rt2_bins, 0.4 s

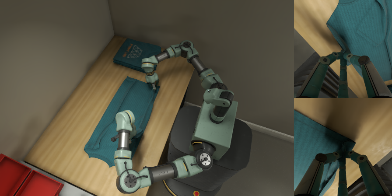R 465 -280 43, -21 1 -98, -98 1 22, 3, tips 0 -10 146, 6 6 147, -10 4 144. L 442 197 173, 0 0 -100, 100 -1 0, 1, tips 0 9 147, 7 -3 147, -7 -3 148. Base. Camera 158 572 1297, 22 -50 -84, -93 -36 -3

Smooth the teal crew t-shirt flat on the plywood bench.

0 126 128 129 128 128 128 197 128 128 128 128 128 128 128 128 128 125 128 129 128 128 128 179 128 128 128 128 128 128 128 128 128 150 128 128
